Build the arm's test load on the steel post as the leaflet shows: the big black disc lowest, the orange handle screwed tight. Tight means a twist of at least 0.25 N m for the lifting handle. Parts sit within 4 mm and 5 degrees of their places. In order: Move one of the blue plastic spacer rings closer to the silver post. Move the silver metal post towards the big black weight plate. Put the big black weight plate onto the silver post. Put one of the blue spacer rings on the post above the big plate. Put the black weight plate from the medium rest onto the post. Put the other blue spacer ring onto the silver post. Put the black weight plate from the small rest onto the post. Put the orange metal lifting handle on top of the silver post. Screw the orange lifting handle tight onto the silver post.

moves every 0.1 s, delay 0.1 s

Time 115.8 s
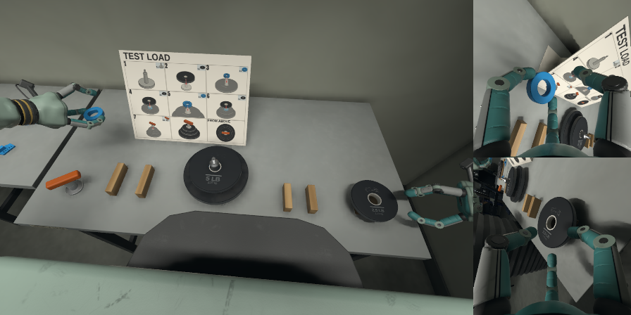C556 R617637305420554524552584484056t500464647i531518647m468518647e641574232 L394616372539560569530420552067t500547647i535481648m466481648e370603264 E505556

L563499477500517500500
L564500476500516500500
L564499477500516499500
L564499476500516499500
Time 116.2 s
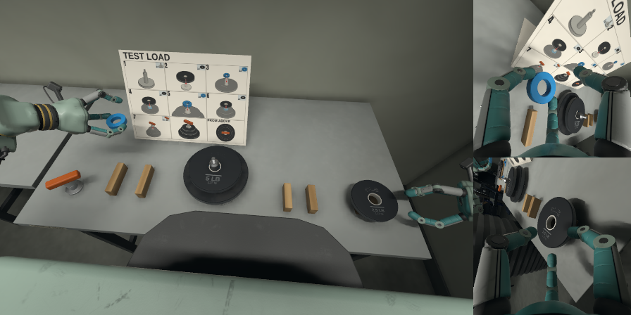C556 R617637305420554524552584484056t500464647i531518647m468518647e641574232 L415616364551560561540420545067t500547647i535481648m466481648e371605264 E505556

L564499477500517499500e510509512
L563499477500517500500e512510515
L563499477500517500500
L563499476500516500500
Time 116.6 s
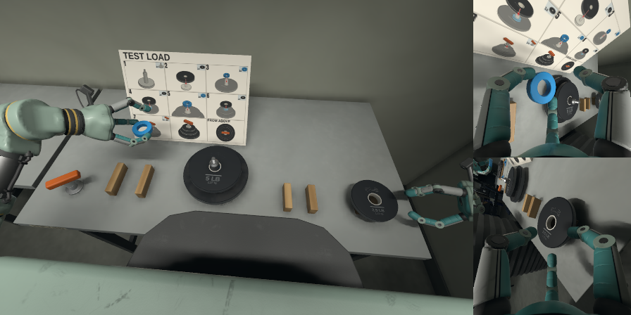C556 R617637305420554524552584484056t500464647i531518647m468518647e641574232 L433616357561560552547420538067t500547647i535481648m466481648e374607266 E505556

L563499476500516500500
L563500476500516499500
L563501477499516499500e524513527
L562503477500516500500e528515528
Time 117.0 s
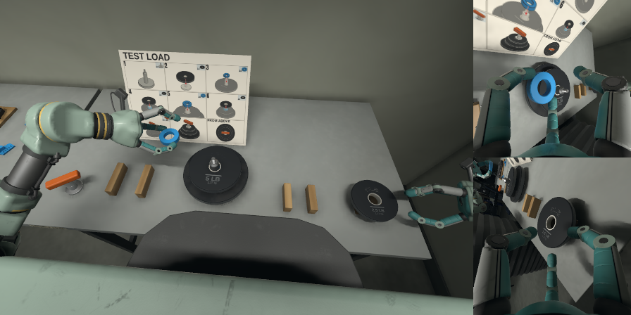C556 R617637305420554524552584484056t500464647i531518647m468518647e641574232 L455616349569561540553420529067t500547647i535481648m466481648e378610273 E505556

L560504478500516500500
L555506480500515500500
L545507483500512500500
L534506487500509500500
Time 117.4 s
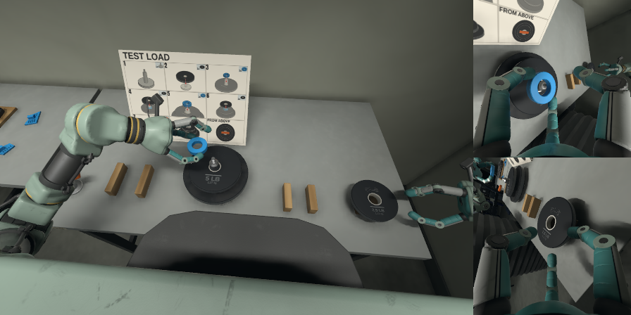C556 R617637305420554524552584484056t500464647i531518647m468518647e641574232 L477618341575561525558421519067t500547647i535481648m466481648e389616283 E505556

L520503491
hold
L502500497500501499500
hold
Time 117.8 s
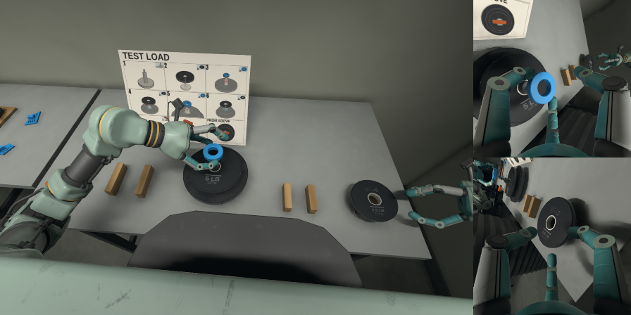C556 R617637305420554524552584484056t500464647i531518647m468518647e641574232 L484619338577561521559421515067t500547647i535481648m466481648e392617285 E505556

L499499499
hold
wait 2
L498499500
hold
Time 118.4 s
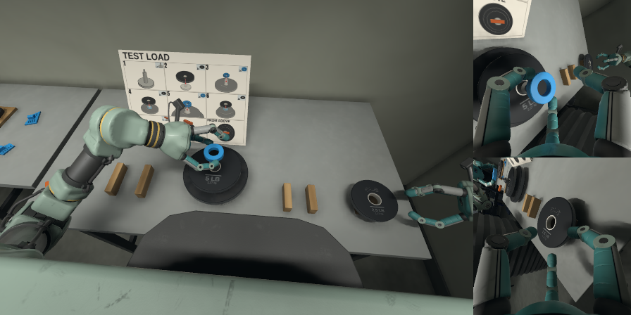C556 R617637305420554524552584484056t500464647i531518647m468518647e641574232 L484619338577560520559420515067t500547647i535481648m466481648e392617285 E505556

hold
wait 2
L498501499
L497502498
L496506498
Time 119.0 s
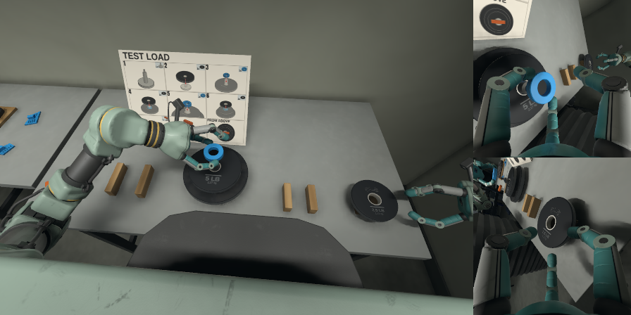C556 R617637305420554524552584484056t500464647i531518647m468518647e641574232 L484620338577560520559420515067t500547647i535481648m466481648e392617284 E505556

L496509497
L497513498
L498515498
L499517499
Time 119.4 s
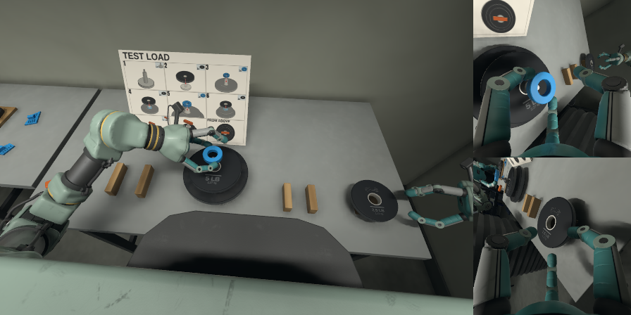C556 R617637305420554524552584484056t500464647i531518647m468518647e641574232 L483623338577560520559420515067t500547647i535481648m466481648e392618281 E505556

L499518499
L499519499
L498519499e505508490
L499517499
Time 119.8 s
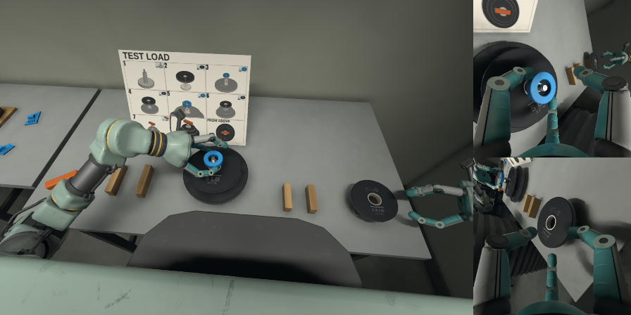C556 R617637305420554524552584484056t500464647i531518647m468518647e641574232 L483629338577560520558420515067t500547647i535481648m466481648e392620278 E505556

L498515499
L499511499
L499508499
hold
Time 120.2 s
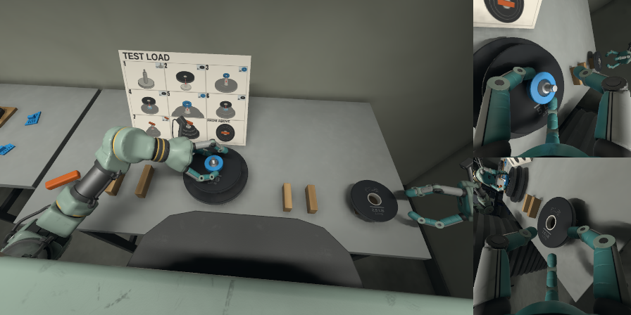C556 R617637305420554524552584484056t500464647i531518647m468518647e641574232 L483634338577560520558420515067t500547647i535481648m466481648e393622276 E505556

hold
hold
hold
Li498500500m502500500
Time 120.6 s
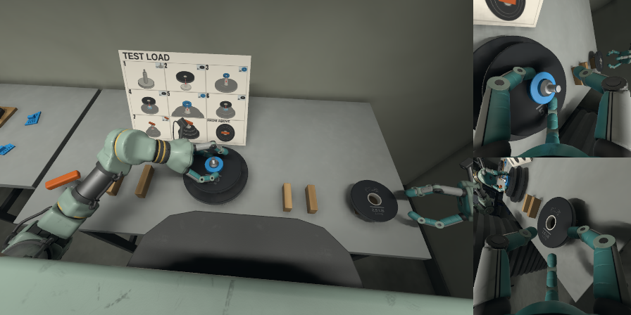C556 R617637305420554524552584484056t500464647i531518647m468518647e641574232 L483636338577560520558420515067t500547647i535481648m466481648e393623276 E505556

L499497499i499500500m500500501
Lt500502500i501499500m499499500
L499496499t500503500i503498500m498499500
L499495499t500505500i504498500m497498499
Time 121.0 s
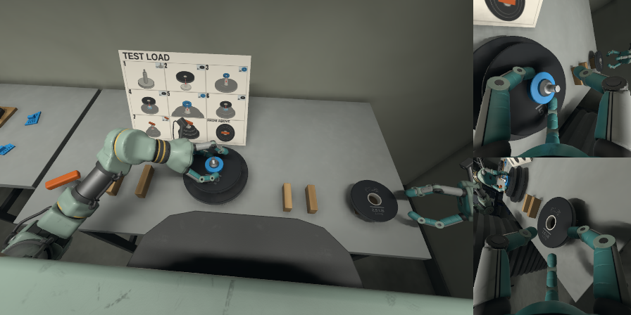C556 R617637305420554524552584484056t500464647i531518647m468518647e641574232 L483635337577560520559420515070t500548647i536480648m464481649e393622276 E505556

L499494499t500508500i510494499m491494499
L499493499t500515500i515491499m483490498
L499492499t500520500i520488499m479487499
L499490499t500520500i520488500m480488499
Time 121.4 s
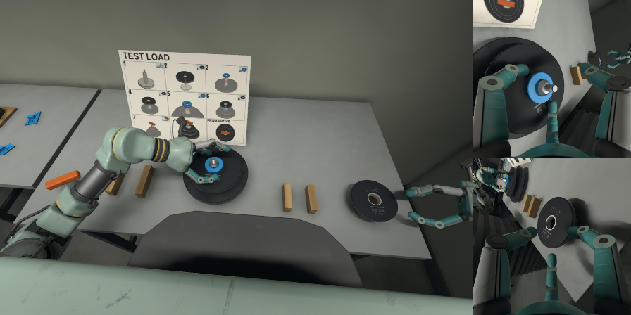C556 R617637305420554524552584484056t500464647i531518647m468518647e641574232 L483634338577560521559420515096t500560647i547474647m453474648e393622276 E505556

L499488499t500511499i513492499
L499486499
L499485499t500499499
L499489499t500498500
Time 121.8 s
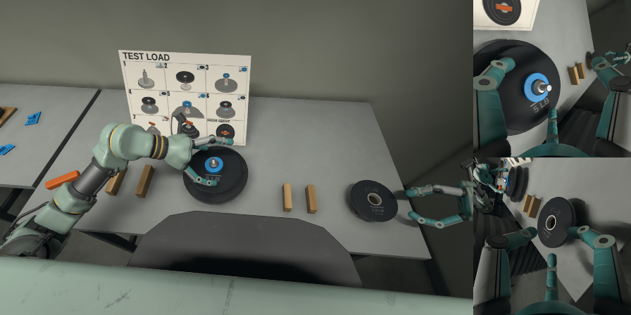C556 R617637305420554524552584484056t500464647i531518647m468518647e641574232 L483630337577560521559420515130t500575646i563464647m437464647e392621278 E505556

hold
hold
hold
L508497502500501500500t500495500i496502500m503501500
L518495505500503500500t500488500i489506500m510505500
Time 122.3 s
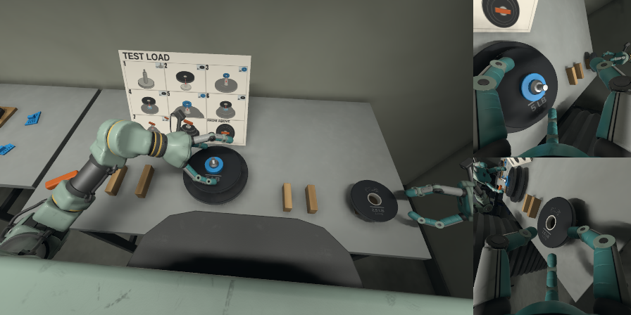C556 R617637305420554524552584484056t500464647i531518647m468518647e641574232 L483628337577560520559420515129t500573647i563464646m437464647e392620279 E505556

L534493510500505499500i489506500m510505500
L546492514500507499500t500492500i489506500m509505500e539504537
L556491516500509499500t500495500i489506500m509506500e548503543
L562490516500510499500t500496500i489506500m509506500e554500545
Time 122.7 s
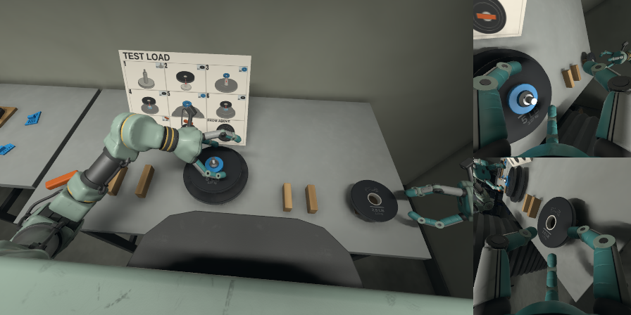C556 R617637305420554524552584484056t500464647i531518647m468518647e641574232 L494626341578560516559420512104t500561647i551471646m448470647e403621290 E505556

L565491512500511499500t500495500i489506500m510506500e555497542
L566492508500511498500t500493500i489506500m510506500e556495536
L567494500500511498500t500491500i490506500m510506500e556495530
L567496494500511498500t500491500i496503500m510506500e556496524
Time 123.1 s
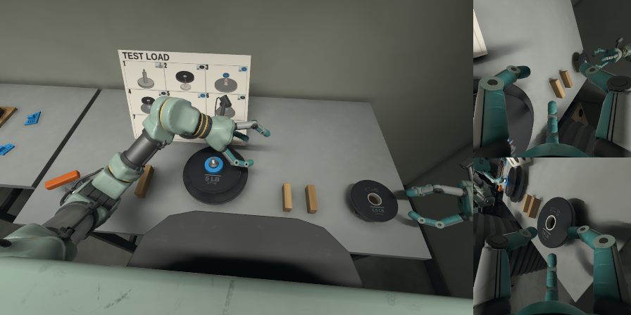C556 R617637305420554524552584484056t500464647i531518647m468518647e641573232 L516624344581559506559419505080t500554647i538478646m459477647e421620302 E505556

L568498490501511499500t500491500i496502500m505502500e557496520
L568499487501510499500t500488500i497502500m505503500e558495516
L567501484500510499500t500498500m504502499e557495512
L565503481500510498500t500491498i486508496m515509495e556495507
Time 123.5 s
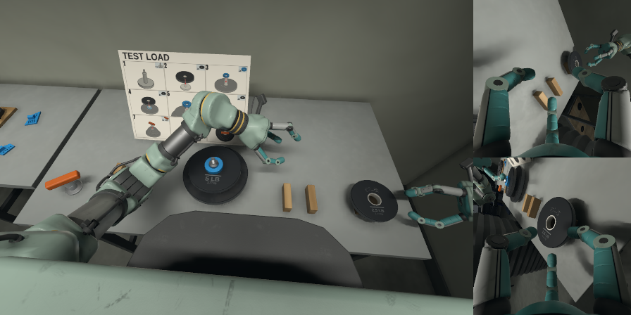C556 R617637305420554524552584484056t500464647i531518647m468518647e641574232 L536624342581558497558418498064t500543647i533481646m466480647e435619307 E505556

L561509477500510498500t500495500i499500500m501501500e553498501
L559513472500510498500t500490498i491505497m509505497e550500495
L556519467500509499500t500499501i506497502m494496502e548503490
L553522464500509499500e546504486
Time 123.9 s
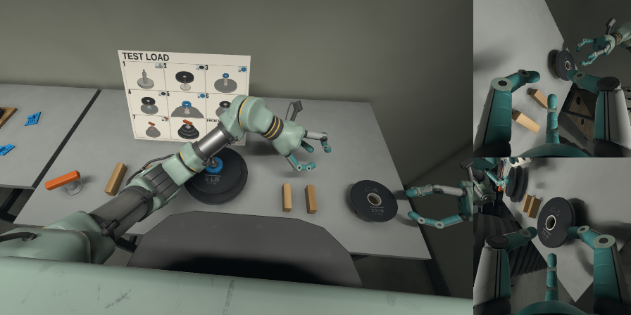C556 R617637305420554524552584484056t500464647i531518647m468518647e641573232 L559627333581556486556417491045t500534645i525485645m475486645e456618307 E505556

L549523464501508499500
L545521466501508499500
L537518471501506499500i501499500
L528513478500505499500
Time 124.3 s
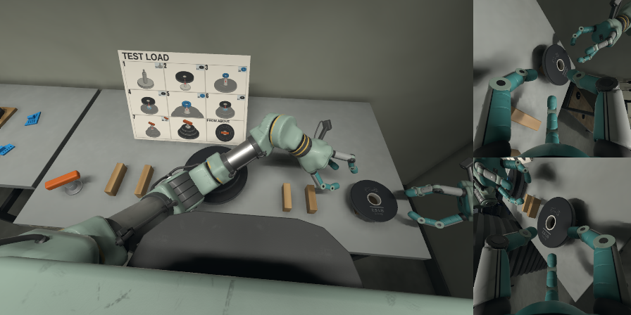C556 R617637305420554524552584484056t500464647i531518647m468518647e640573232 L575635321580556478554417485055t500536647i531482647m469482646e468619302 E505556

L516508486
hold
hold
hold
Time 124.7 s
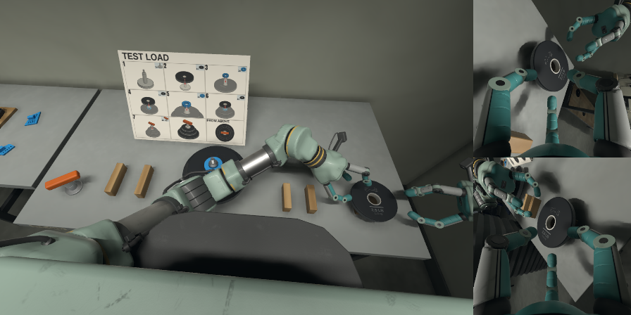C556 R616637305420554524552584484056t500464647i531518647m468518647e640573232 L581638317580555475553417484056t500536647i531482647m469482646e472619300 E505556

L499498499
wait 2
Le496492511
L499498499e491486519
Le488481525
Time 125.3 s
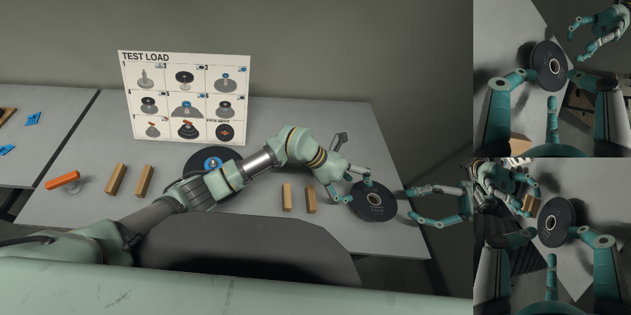C556 R617637305420554524552584484056t500464647i531518647m468518647e640573232 L581638317580555475553417484056t500536647i531482647m469482646e471618303 E505556

Le489479525
R498500498 L499500499e492481521
R498506498 L499506498e496489512
R498514499 L500513497
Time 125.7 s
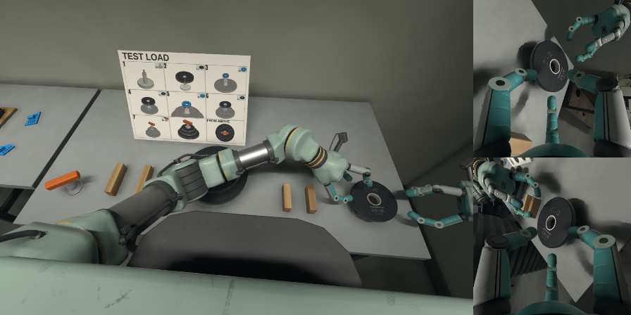C556 R617638305420554524552584484056t500464647i531518647m468518647e640574232 L581638317580555476553417484056t500536647i531482647m469482646e467612310 E505556

R497523499501501499500 L500523496
R495528500 L502527496500501499500
R492528500 L505527495
R489523501 L508520495
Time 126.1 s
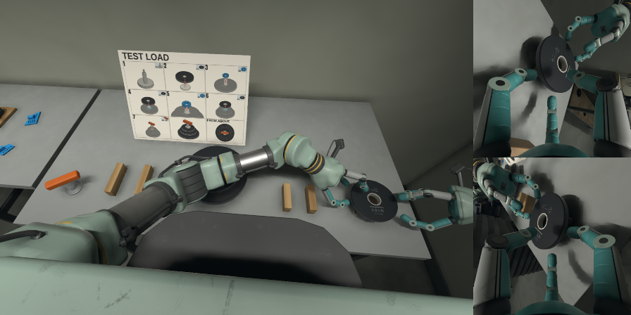C556 R615646306420554525552584484056t500464647i531518647m468518647e638581232 L582647316580555475552416484056t500536647i531482647m469482646e468614307 E505556

R485513503 L512512494
R483506504 L514505495
R484501504 L514501495
R487498502 L510498496
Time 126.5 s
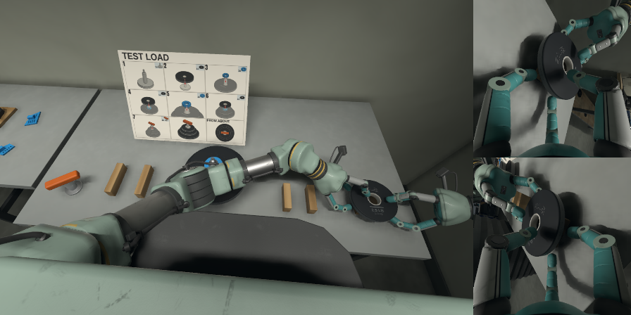C556 R611650307420555525552584484056t500464647i531518647m468518647e637584233 L587650314580554474552416483056t500536647i531482647m469482646e473615305 E505556

R491494501 L505493497
R495488500 L501488498
R498482499 L499483499
R498477498 L498478499
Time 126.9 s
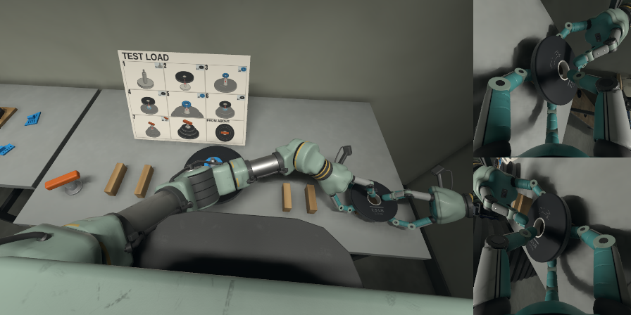C556 R609648308420555525552584484057t500464647i531519647m468519647e638583232 L588648314580555475552416483057t500536647i532480647m469480647e474614305 E505556

R497472499 L497472499m500502500
R493469500i500497499 L492469500i500503500
R484468501m501496499 L483468502i499504500m500504500
R474468503i499496499 L473468504m500505499
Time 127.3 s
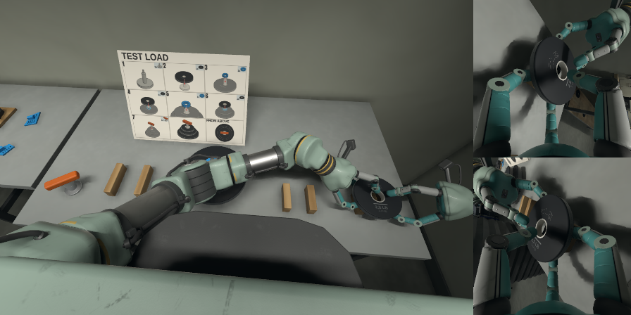C556 R607640308420555526552584484058t500464647i532521647m468521647e639576231 L586640314580555475552416483058t500536647i532479647m469479647e471611308 E505556

R462468506m501495499 L461468507500499500500i499505499
R453468509i499495499 L452468509m501505499e458496516
R446468510m501495499 L445469510i499505499m501505499e453495515
R443468510i499495499m501495499 L442469510
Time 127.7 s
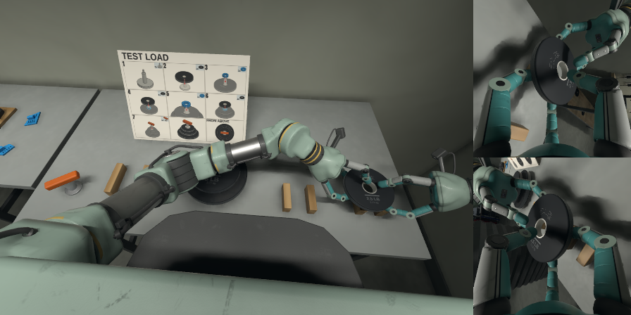C556 R594631311420555525552584484057t500464647i532519647m469520647e641570231 L573630317580555476552416484057t500536647i531481647m468481647e458610314 E505556

R441470510i499495499m501495499 L441471510i500505499m501505499
R440474511m501495499 L440474510
R439479511500499501500 L438480511500500500500
R439483512m501495500 L437484512
